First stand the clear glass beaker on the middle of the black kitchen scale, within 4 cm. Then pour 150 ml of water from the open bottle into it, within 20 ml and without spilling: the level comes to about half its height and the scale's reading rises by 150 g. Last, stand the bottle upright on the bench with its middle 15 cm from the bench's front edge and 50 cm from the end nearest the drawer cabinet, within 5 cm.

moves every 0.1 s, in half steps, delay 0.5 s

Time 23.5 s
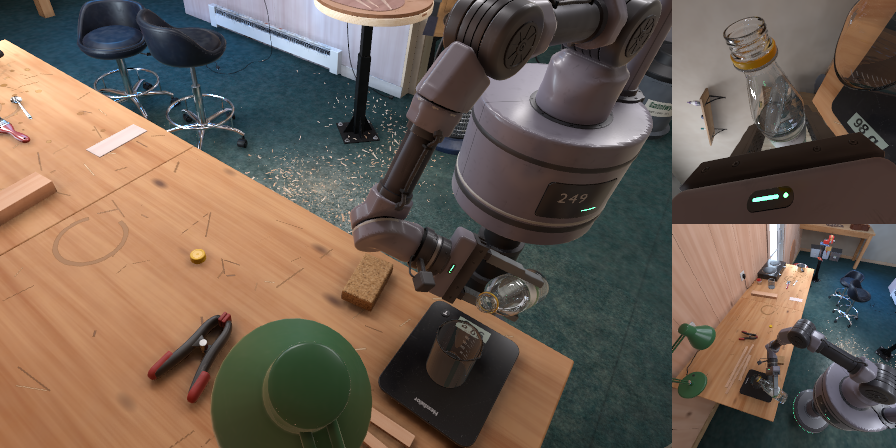C545 R581649352591529472463587468060e551560395

R508492507520500476500
R507482505519500480500
R503480503515500484500
R500484500509502488497
R500490500506500491500
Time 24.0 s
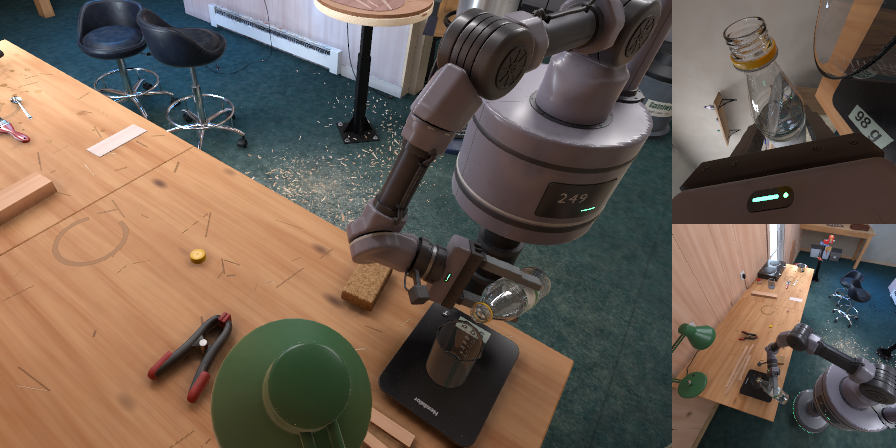C545 R582651353595520475474594477060e550568395

R502494501505500493500
R502494501504500495500
R499494502501500496500
R500494500501500496500
R500496500503500497500
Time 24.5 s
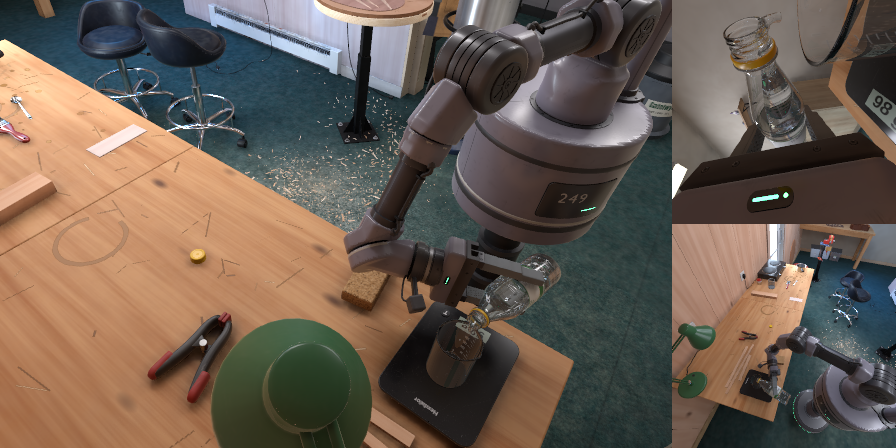C545 R583647354597508476490599491060e550574394

hold
R500496500501500498500
R500496500501500498500
R500496500501500498500
R500496500501500496500
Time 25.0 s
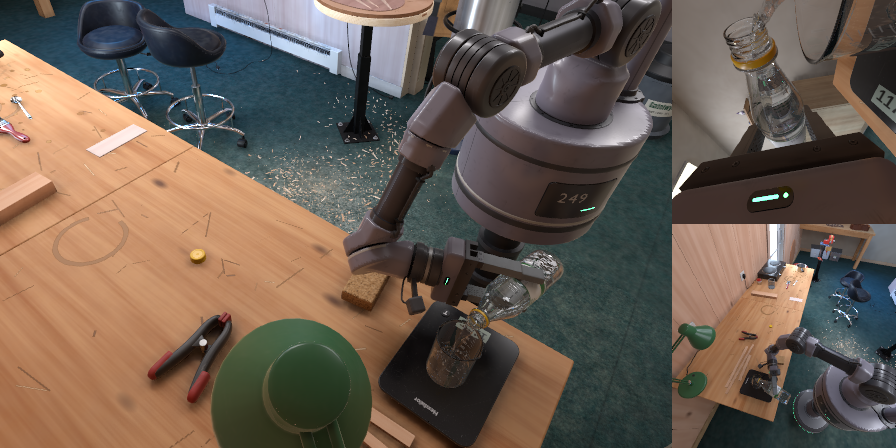C545 R583646354597505476493600495059e550574394

hold
R500498500503500499500
R500496500
R502496501501500498500
R500496500501500498500
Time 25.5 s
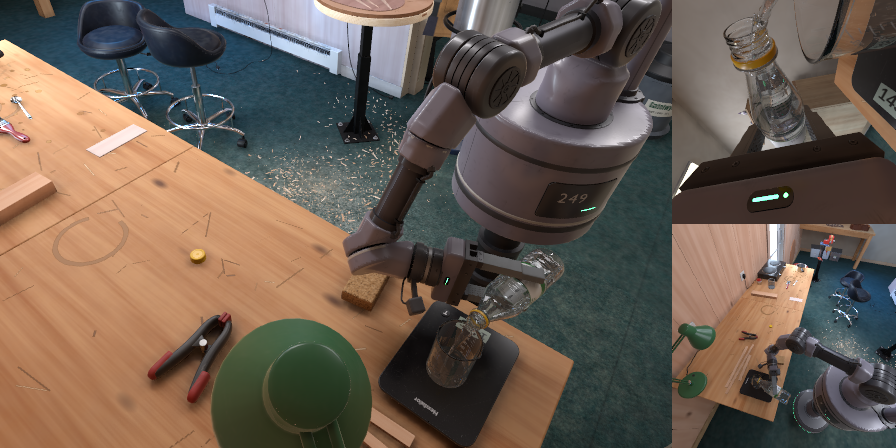C545 R583646354597503476495600495059e550575394

hold
R500498500501500498500
R502496501503500497500
hold
hold
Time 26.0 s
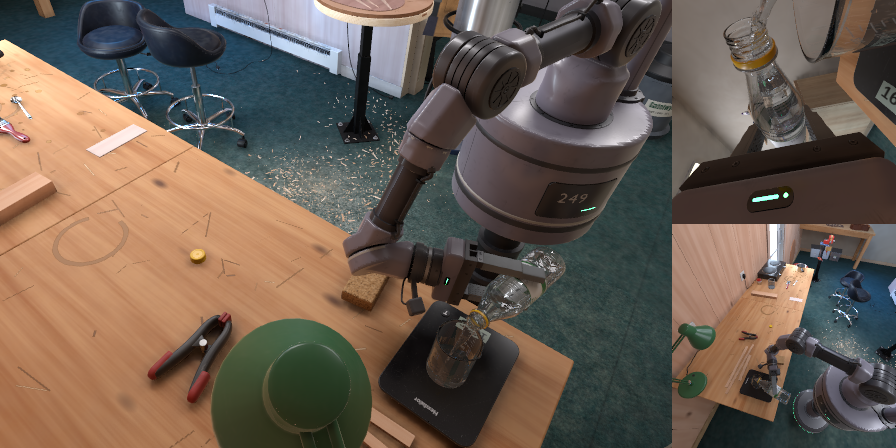C545 R584645354597503476496600497059e550575394

hold
hold
hold
hold
hold
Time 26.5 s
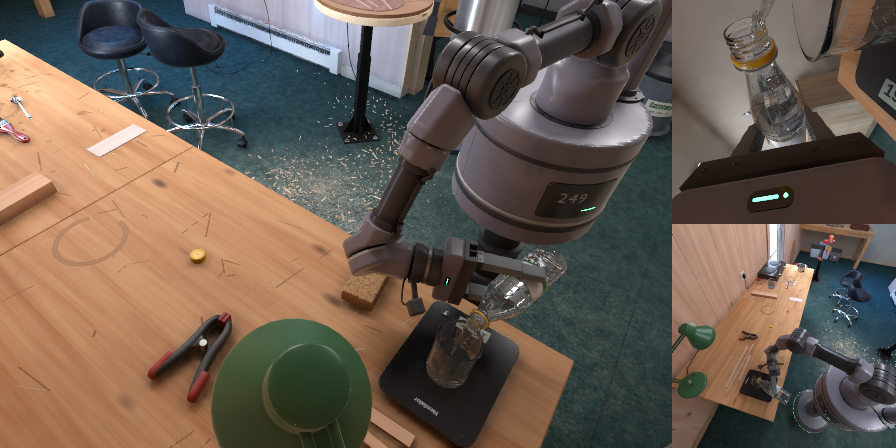C545 R584645354597502477498600498059e550575394

hold
hold
hold
hold
hold
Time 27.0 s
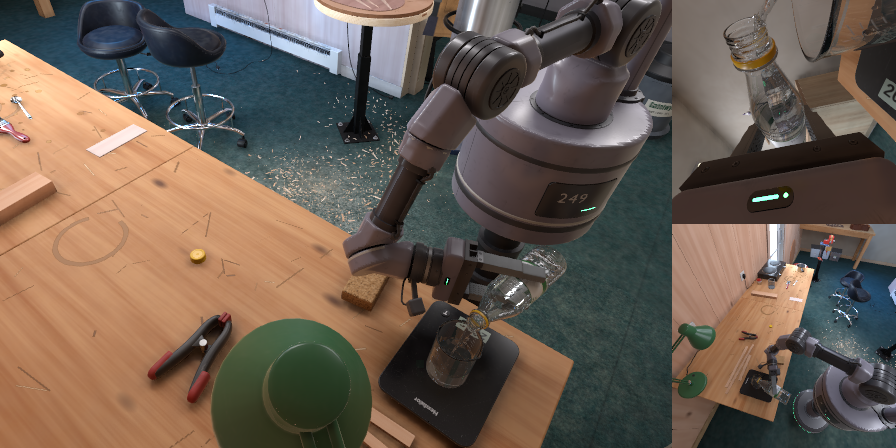C545 R584645354597502477498600498059e550575394

hold
hold
hold
R500508500493500508500
R500518500485500516500
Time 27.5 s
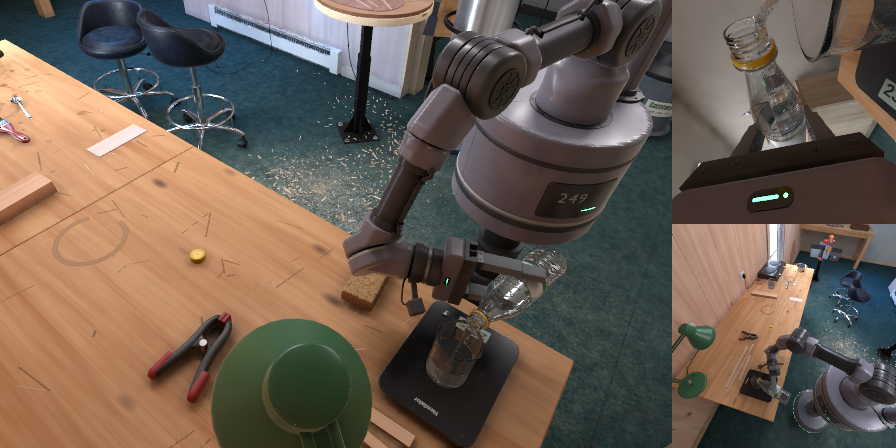C545 R584645354597502477498600498059e550575394

R498524499483500521500
R499524502481502525500
R508500518486506525500
R508472533494510521500
R479466541497514523500
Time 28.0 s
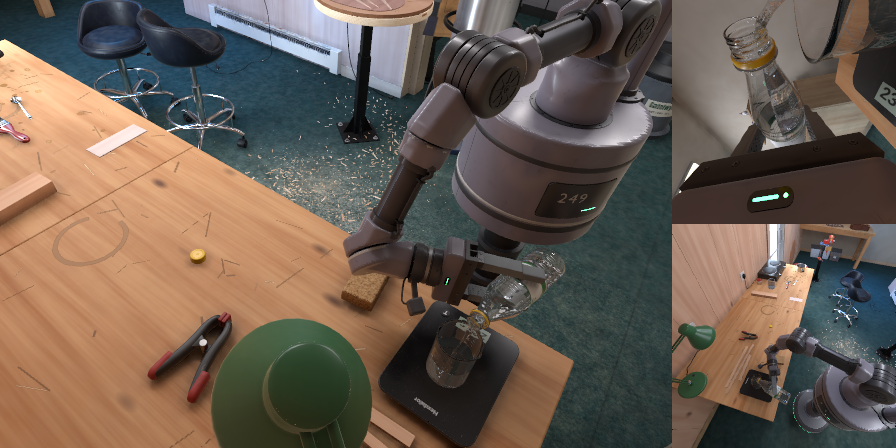C545 R584647354597506476492599493059e550574394

R445472541496518526500
R427482531495518528500
R425492522497518529500
R425498515497520529500
R425498515494520530500
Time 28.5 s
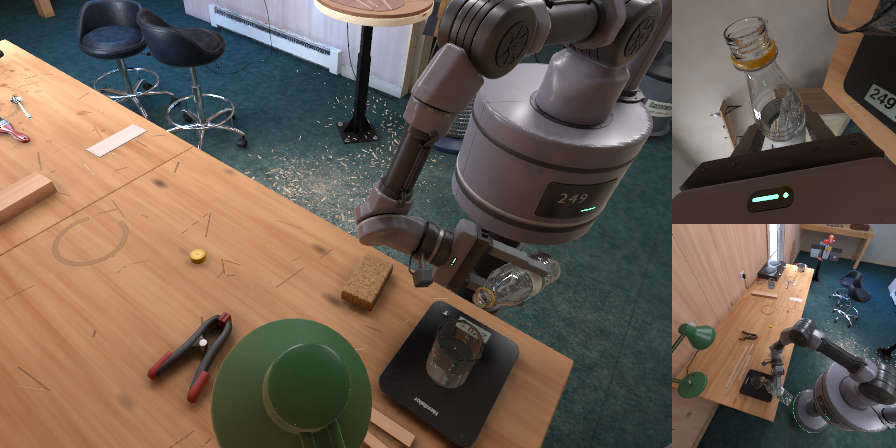C545 R583646359591525467468593484059e549556400

R425498515494520530500
R425498515496520531500
R425498515497520529500
R424498517497520529500
R422496516494522530500
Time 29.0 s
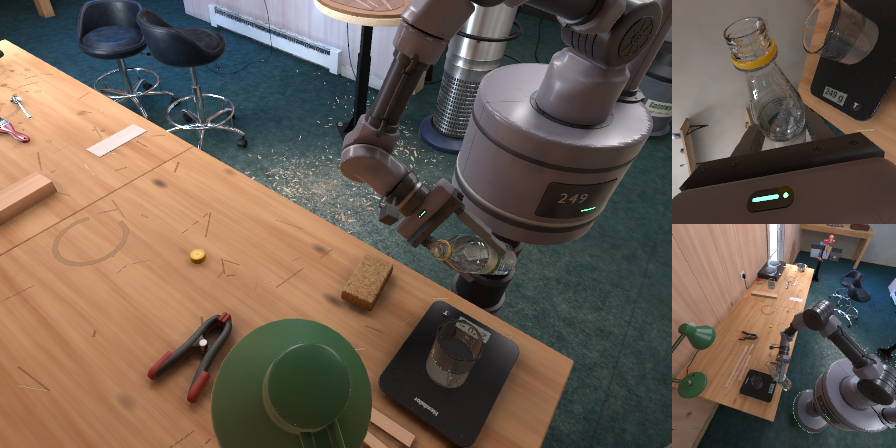C545 R564644365574545451443581488059e547543412

R422494516494522530500
R424496517496520531500
R424496517496520531500
R422494516494522530500
R422494516494522530500
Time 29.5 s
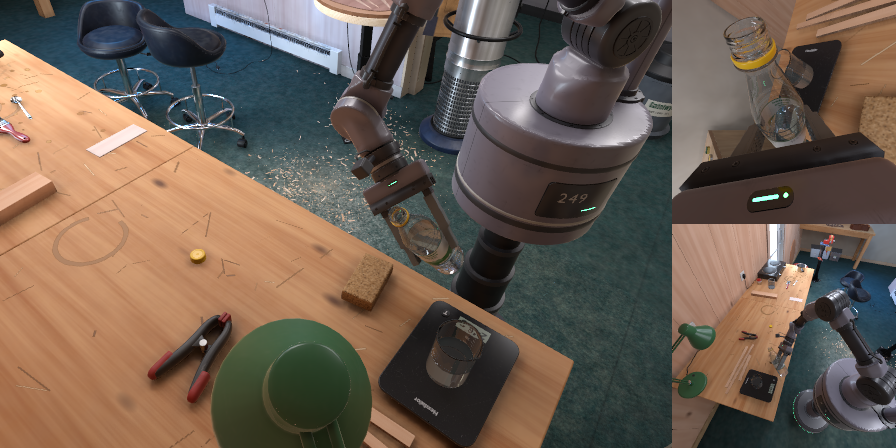C545 R541643370544562435418558499059e548531425

R422494518494520530500
R422492518494520530500
R416490521494522530500
R411494523495522528500
R407512523496520526500
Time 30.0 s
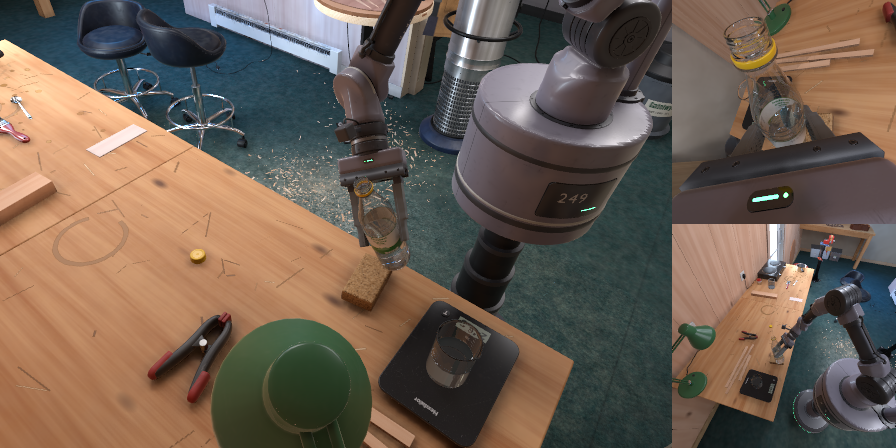C545 R519642375511567426406532515059e549527432

R409534522496516522500
R438560516496510516500
R468578509499506508500
R488566504
R498546499
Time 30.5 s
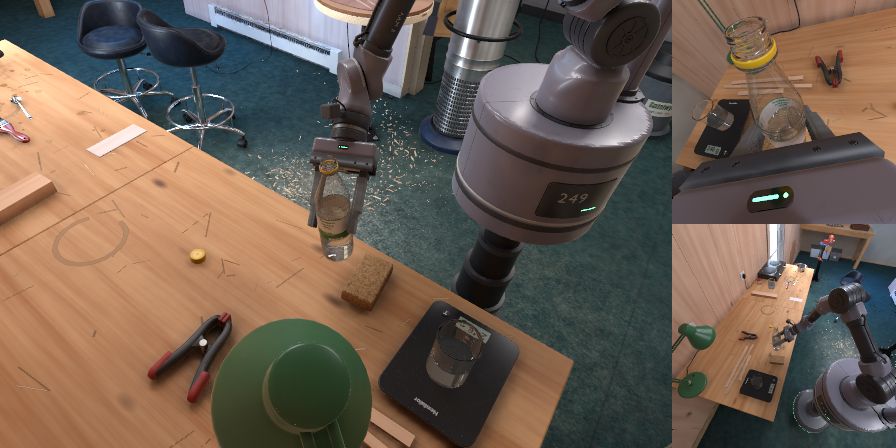C545 R496642381479562424405507532059e546529437

R502526501
R502512501
hold
hold
hold
